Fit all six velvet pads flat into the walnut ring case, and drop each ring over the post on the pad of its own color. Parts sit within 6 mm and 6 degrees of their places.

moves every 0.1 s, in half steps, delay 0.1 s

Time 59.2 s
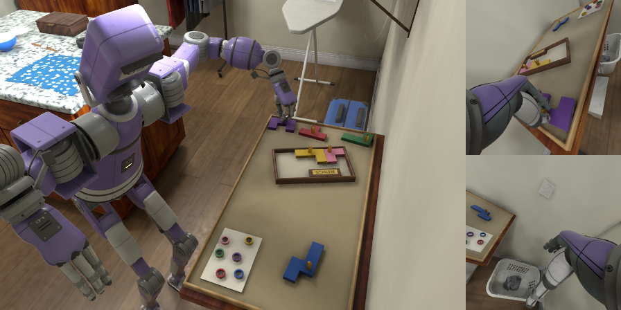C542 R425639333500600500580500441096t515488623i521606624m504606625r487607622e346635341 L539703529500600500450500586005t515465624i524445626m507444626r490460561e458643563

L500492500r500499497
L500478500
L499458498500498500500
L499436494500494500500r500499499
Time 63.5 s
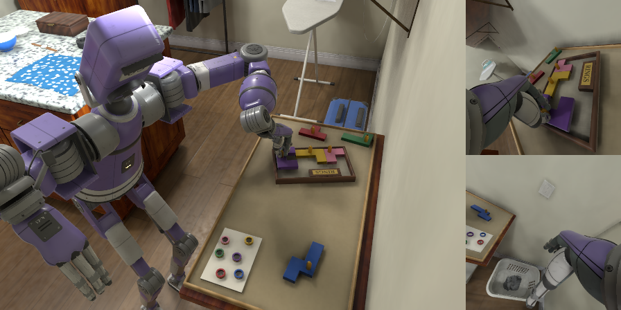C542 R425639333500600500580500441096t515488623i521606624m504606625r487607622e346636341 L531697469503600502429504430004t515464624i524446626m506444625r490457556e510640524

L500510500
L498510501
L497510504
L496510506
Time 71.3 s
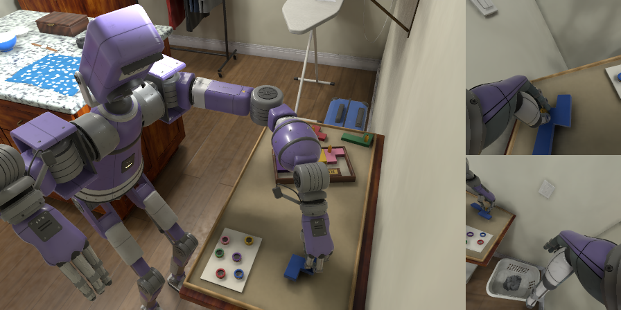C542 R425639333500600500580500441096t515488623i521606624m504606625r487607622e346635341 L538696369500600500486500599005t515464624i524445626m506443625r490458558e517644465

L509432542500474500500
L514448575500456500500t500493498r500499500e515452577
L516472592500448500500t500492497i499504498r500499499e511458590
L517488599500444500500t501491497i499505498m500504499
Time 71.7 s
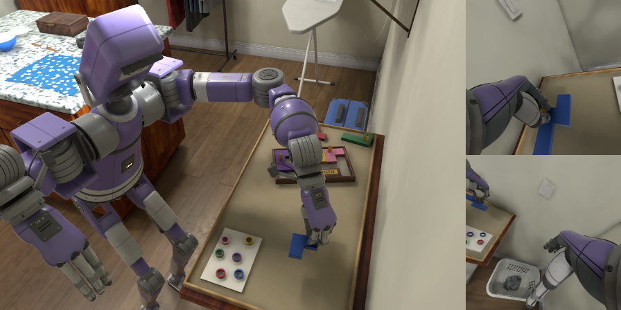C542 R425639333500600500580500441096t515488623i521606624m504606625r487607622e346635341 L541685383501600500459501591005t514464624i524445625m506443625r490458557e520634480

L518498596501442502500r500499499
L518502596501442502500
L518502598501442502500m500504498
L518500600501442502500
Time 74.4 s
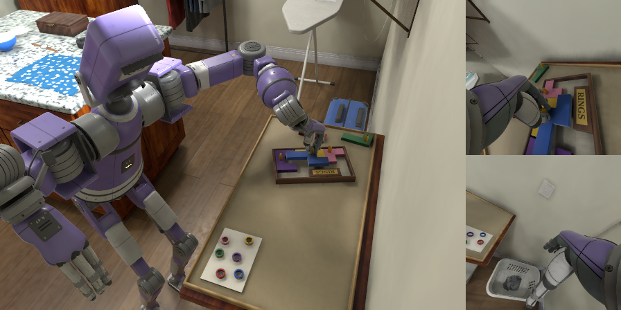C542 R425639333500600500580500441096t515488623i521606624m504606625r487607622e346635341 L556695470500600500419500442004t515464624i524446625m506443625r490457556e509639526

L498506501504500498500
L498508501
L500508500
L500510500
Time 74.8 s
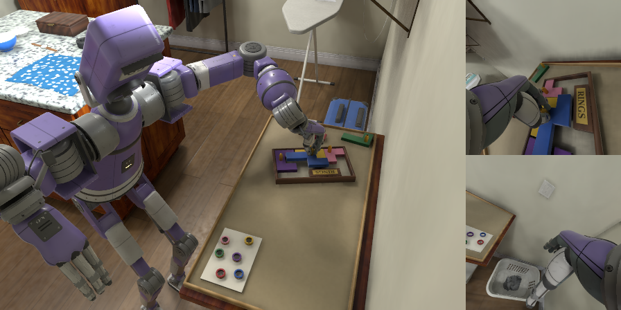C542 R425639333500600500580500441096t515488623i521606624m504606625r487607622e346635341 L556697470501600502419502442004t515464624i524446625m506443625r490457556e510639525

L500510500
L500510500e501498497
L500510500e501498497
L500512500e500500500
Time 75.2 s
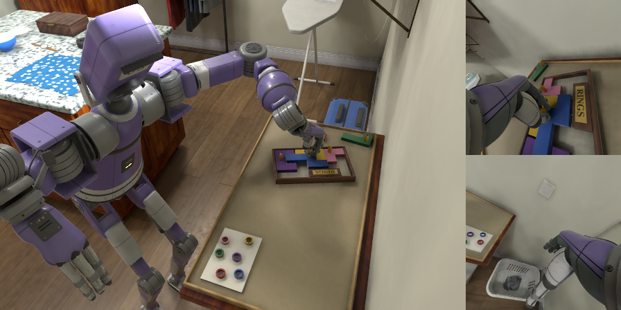C542 R425639333500600500580500441096t515488623i521606624m504606625r487607622e345635341 L556699470501600501419502442004t515464624i524446625m506443625r490457556e510639525

L500512500e502498499
L500508500e500502500
L500504500e500504500
hold
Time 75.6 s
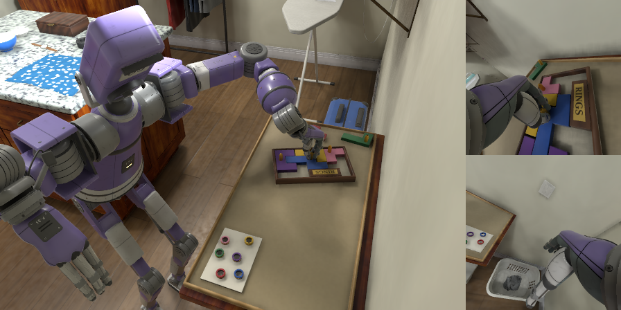C542 R425639333500600500580500441096t515488623i521606624m504606625r487607622e346635341 L556701470501600502419502442004t515464624i524446625m506443625r490457556e510639525

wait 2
L500502500t500495499i499503499m500503499
Lt500499500i500501500m500501500
Lt500501500i500499500m500499500
Lt500501500i500498500m500498500
Lt500502500i500498500m500497500
L500500500t500503500i500497500m500497500
L500486500t500505500i500492500m500494500r500501503
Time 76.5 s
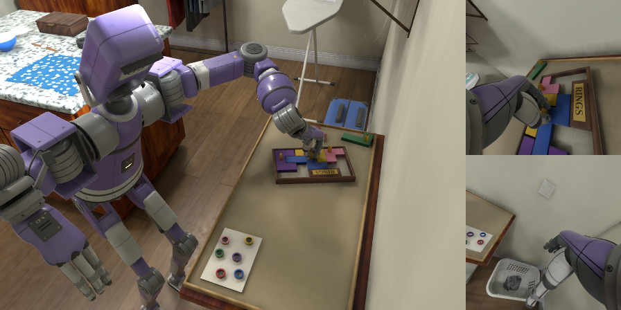C542 R425639333500600500580500441096t515488623i521606624m504606625r487607622e346635341 L556701470501600501419502442009t514466624i524443625m506441625r490457556e510639525

L501470502r500501505
L501452506500506500500m500497500r500501505
L503444514500516500500r500501505
L505456529500532500500t501500500i499500500r500501504
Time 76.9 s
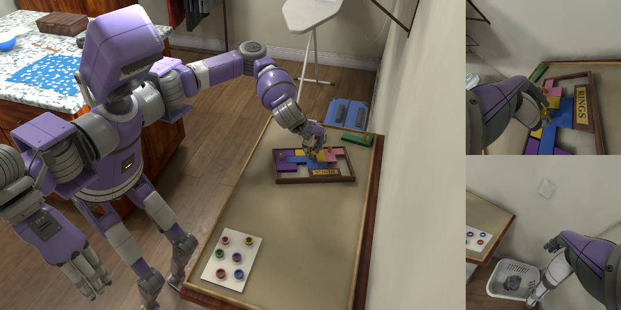C542 R425639333500600500580500441096t515488623i521606624m504606625r487607622e346635341 L556694471501600501417502445020t514471624i524436625m506436625r490458561e508638528

L509474542500548500500r500502504
L511488550500554500500
L511494550501554502500
L510500548501556502500
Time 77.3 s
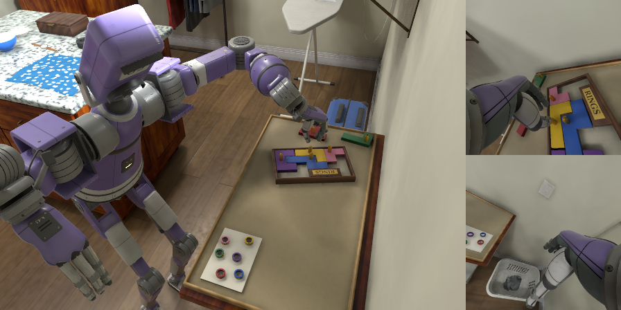C542 R425639333500600500580500441096t515488623i521606624m504606625r487607622e346635341 L558688481501600501403501477020t515471624i523436625m506436625r490460566e496640543

L510500548501556502500
L511502550499556503500e444518540
L512500552498556501500e449520532
L511500550500556500500
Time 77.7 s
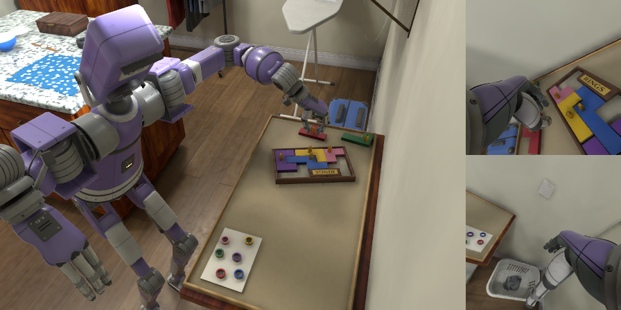C542 R425639333500600500580500441096t515488623i521606624m504606625r487607622e346636341 L561689491500600501402500519020t515471624i523436625m506436625r490460566e484644552

L510500548500554500500
L511506550500554500500
L511508550500554500500
L508516540500548500500
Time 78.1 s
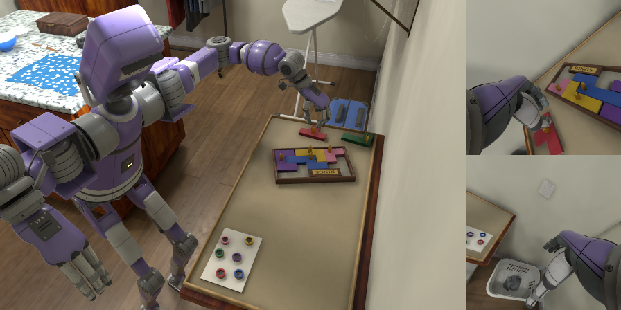C542 R425639333500600500580500441096t515488623i521606624m504606625r487607622e346635341 L563689503500600500420500560020t515471624i523436625m506436625r490460566e480645554

L506524530500538500500
L504526518500522500500
L502524508502510499500
L501514502
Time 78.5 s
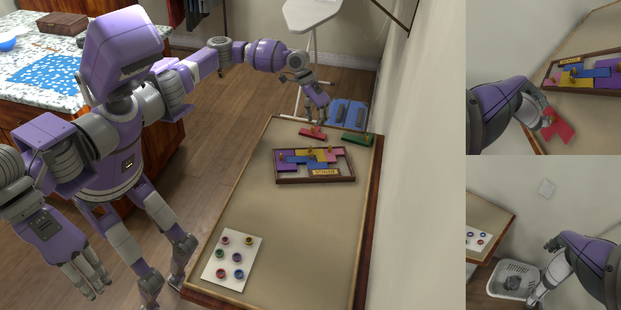C542 R425639333500600500580500441096t515488623i521606624m504606625r487607622e346635341 L564694508500600500432500574020t515471624i523436625m506436625r490460566e481645554

hold
hold
hold
hold
L498512501
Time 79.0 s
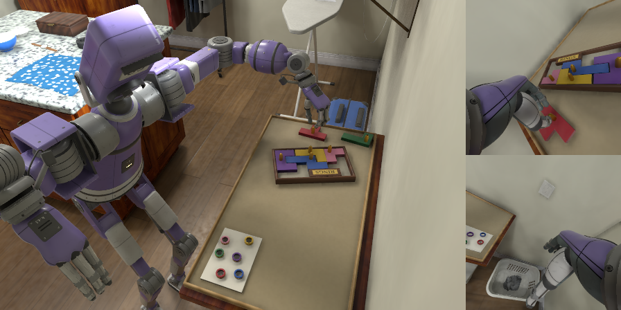C542 R425639333500600500580500441096t515488623i521606624m504606625r487607622e346635341 L564695508500600500433500574020t515471624i523436625m506436625r490460566e481645554

L498524501
L500530500
L502528499
L500524500
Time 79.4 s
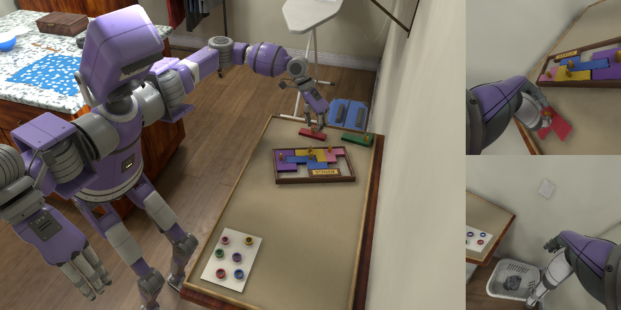C542 R425639333500600500580500441096t515488623i521606624m504606625r487607622e346635341 L564701508500600500433500574020t515471624i523436625m506436625r490460566e482645553

L500516500
L500506500
hold
hold
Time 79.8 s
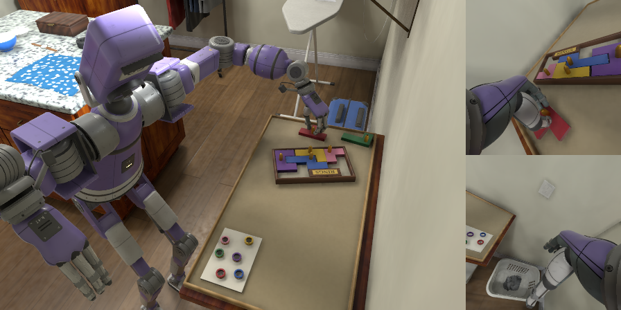C542 R425639333500600500580500441096t515488623i521606624m504606625r487607622e346635341 L564703508500600500433500574020t515471624i523436625m506436625r490460566e482645553

L500500500t500496500i500505500m500504500
hold
Lt500496500i500505500m500504500
Lt500496500i500505500m500505500
Li500505500
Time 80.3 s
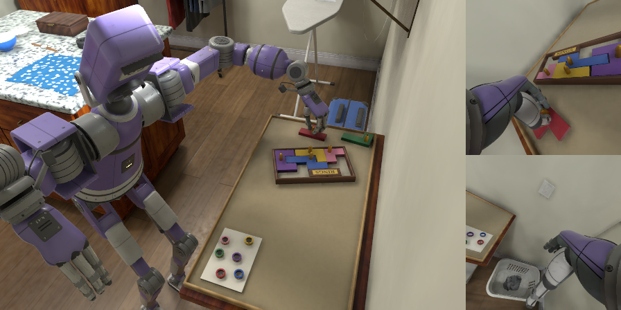C542 R425639333500600500580500441096t515488623i521606624m504606625r487607622e346635341 L564703508500600500433500574010t515466624i523442626m506441625r490460566e482645553

Lt500496500i500505500m500505500
Lt499500500i500503500m500501500
Lt500496499i500502499m500502499
Lt501491497i499503498m500503498r500500497
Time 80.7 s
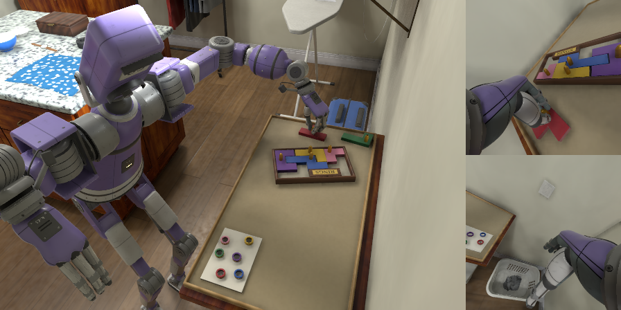C542 R425639333500600500580500441096t515488623i521606624m504606625r487607622e346635341 L564703508500600500433500574007t515466625i524445626m506443625r490460566e482645553

Lt501489496i499503498m500504498
Lt501489497i499505498m500505498
Lr500500497
hold
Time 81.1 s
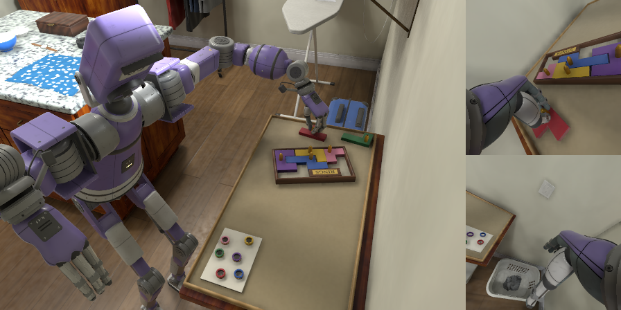C542 R425639333500600500580500441096t515488623i521606624m504606625r487607622e346635341 L564703508500600500433500574005t515464624i524445625m507443625r490460562e482645553

Lm499505498r500500497
hold
L500492500r500499497e497510499
L500476500e498508501
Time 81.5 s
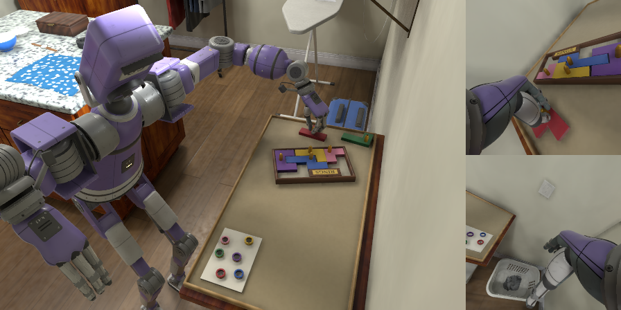C542 R425639333500600500580500441096t515488623i521606624m504606625r487607622e346635341 L564702508500600501433500574004t515464624i524445625m506443625r490460559e482645553

L501454497498496501500
L503432492500490500500r500499498
L506430479500476500500
L512446465500456500500
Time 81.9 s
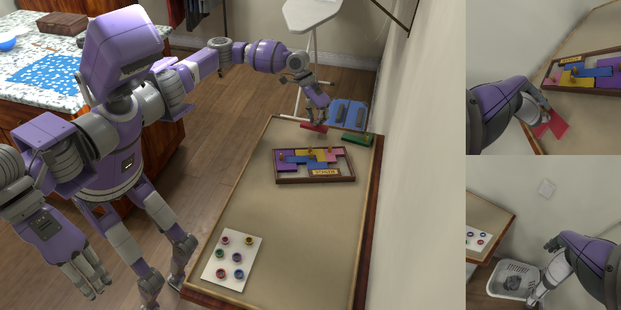C542 R425639333500600500580500441096t515488623i521606624m504606625r487607622e346635341 L565690506500600500426500568004t515464624i524445625m506443625r490458556e481645554

L518464454500442500500r500498499
L520482450500438500500
L518494451498440501500
L518498451498438501500
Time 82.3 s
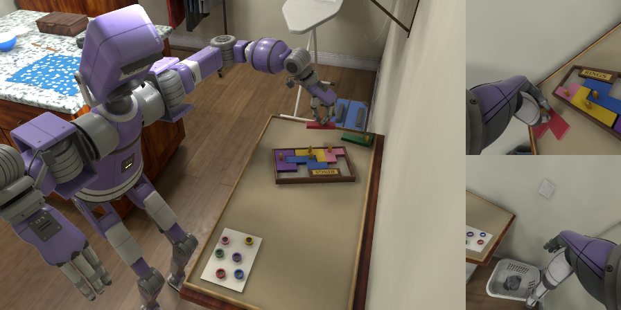C542 R425639333500600500580500441096t515488623i521606624m504606625r487607622e346635341 L569685495500600500403500525004t515464624i524445625m506443625r490457555e487642550

L518498451500436500500
L518500449500436500500
L518500451500438500500
L518500451500438500500
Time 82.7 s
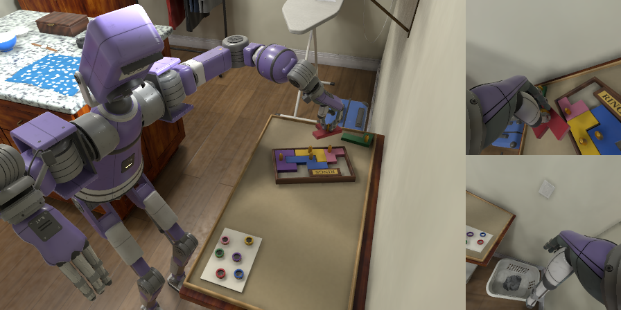C542 R425639333500600500580500441096t515488623i521606624m504606625r487607622e346635341 L573685485499600500401499484004t515464624i524445625m506443625r490456555e499639539

L518500451500436500500e563480423
L518500451502436499500e558478414
L518498451502438499500e550482411
L518500451500440500500e545488405
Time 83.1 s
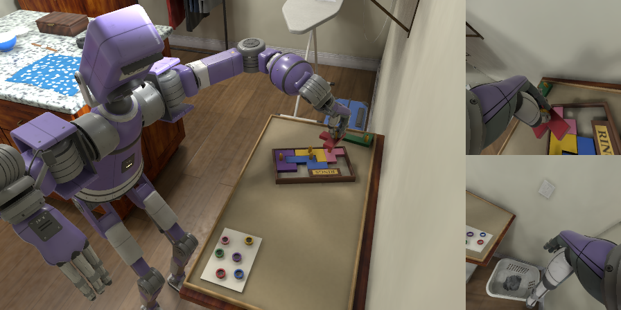C542 R425639333500600500580500441096t515488623i521606624m504606625r487607622e346635341 L577685475499600500420500440004t515464624i524445625m506443625r490456555e512635521

L517504452500440500500e540494399
L518510451500438500500e533502393
L517522456500444500500e525508397
L512538465502456499500
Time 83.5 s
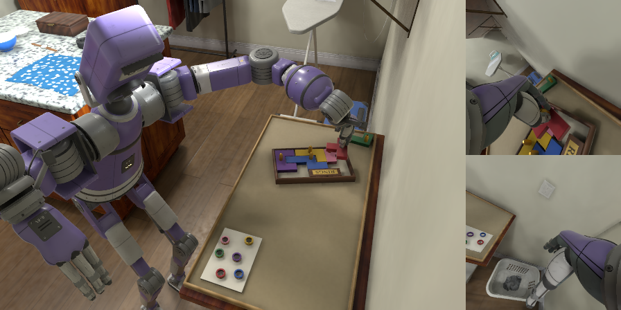C542 R425639333500600500580500441096t515488623i521606624m504606625r487607622e346635341 L581687464499600499454499411004t515464624i524445625m506443625r490456555e519635499

L509542478502472499500
L505536491500488500500
L502522499
L500508500499500498500
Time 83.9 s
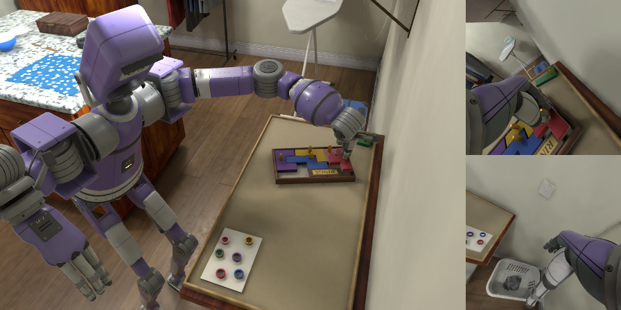C542 R425639333500600500580500441096t515488623i521606624m504606625r487607622e346635341 L582695462499600500466500406004t515464624i524445625m506443625r490456555e520639491

hold
hold
hold
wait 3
L500502500501500502500
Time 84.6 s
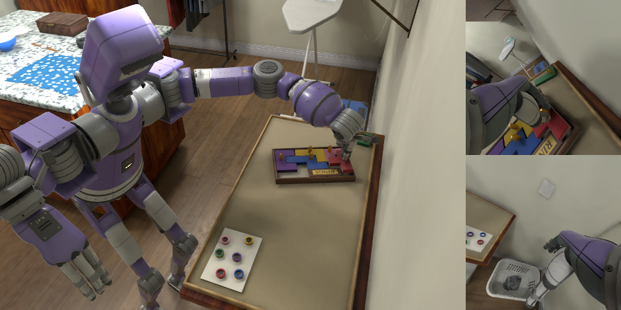C542 R425639333500600500580500441096t515488623i521606624m504606625r487607622e346635341 L582695461500600500466500406004t515464624i524445625m506443625r490456555e520639491

L502504499504498505500
L501506497
L502506499503498501500
L502508499
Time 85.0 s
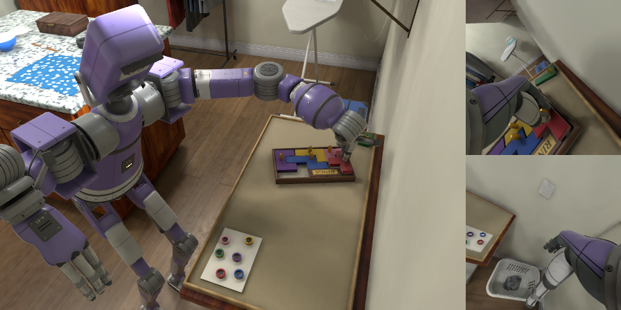C542 R425639333500600500580500441096t515488623i521606624m504606625r487607622e346635341 L582696461498600502467501406004t515464624i524445625m506443625r490456555e520640488

L500510500
L500510500
L500510500
L500512500
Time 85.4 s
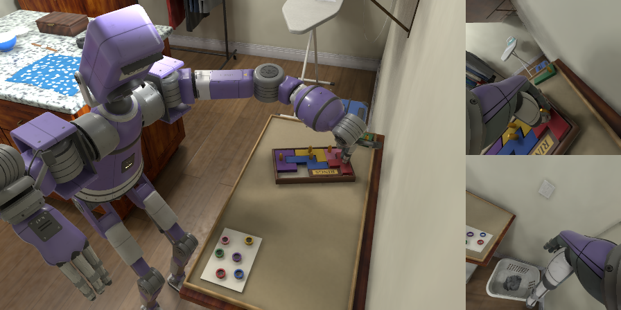C542 R425639333500600500580500441096t515488623i521606624m504606625r487607622e346635341 L582698461498600502467501406004t515464624i524445625m506443625r490456555e520641487

L502512499
L502510499
L502508499t501491497m500506497
L500506500
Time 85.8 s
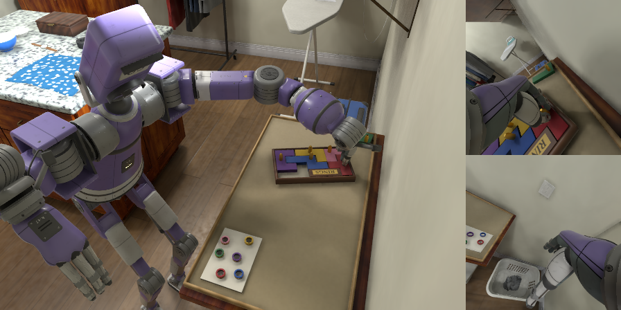C542 R425639333500600500580500441096t515488623i521606624m504606625r487607622e346635341 L582700461498600502467501406004t515464624i524445625m506443625r490456555e520642487

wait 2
Li499504499m500505498
L500502500t501496499i499502500m500502499
Lt500501500i500499500m500499500
hold
Lt500502500i500498500m500498500
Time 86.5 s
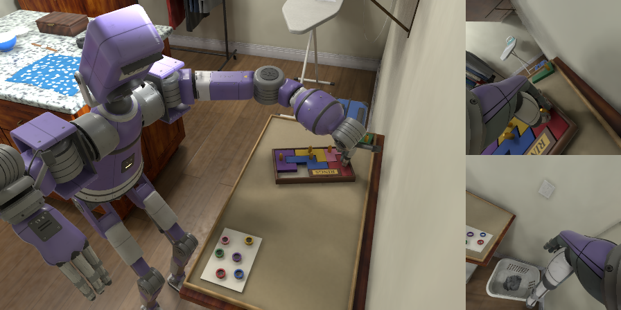C542 R425639333500600500580500441096t515488623i521606624m504606625r487607622e346635341 L582701461498600502467501406006t515465624i524444626m506442625r490456555e520642487

L500500500t500502500i500498500m500498500
L500486500t500504500i500496500m500496500
L503468501500502500500t500505500i500493500m500494500r500502504
L509450509500508500500r500503506
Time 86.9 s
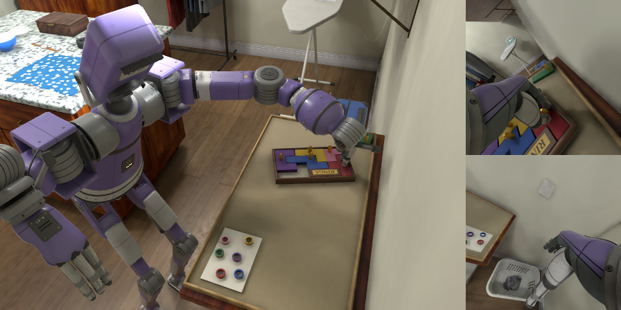C542 R425639333500600500580500441096t515488623i521606624m504606625r487607622e346635341 L582699461498600502467501406012t515468624i524441625m506439625r490457556e520641487

L517440521500516500500t500502500m500497500r500502507
L535454545498534501500r500501506e496472551
L555478567497550499500r500500505e489480574
L562494577497558499500
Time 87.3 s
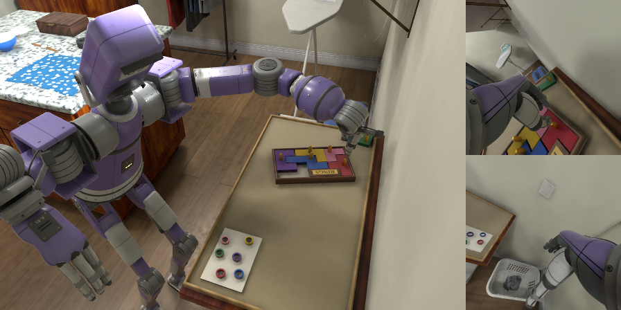C542 R425639333500600500580500441096t515488623i521606624m504606625r487607622e346635341 L588689468498600502450501413020t515471624i524436626m506435625r490459564e519636497

L563498576497560499500
L563502574497558499500
L563506574496558497500
L552516561498550496500
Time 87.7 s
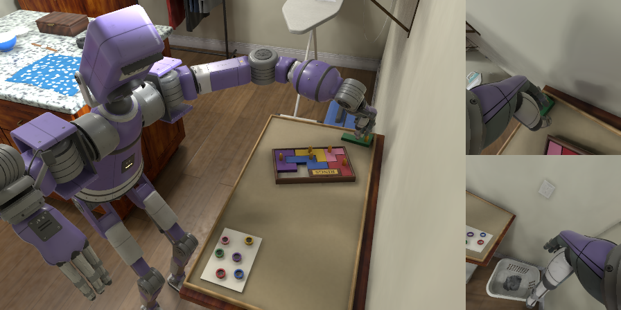C542 R425639333500600500580500441096t515488623i521606624m504606625r487607622e346635341 L602688485498600501418499443020t515471624i524436626m506435625r490459566e516637510

L541526549498538496500
L525530528499522498500
L512526510
L503516501
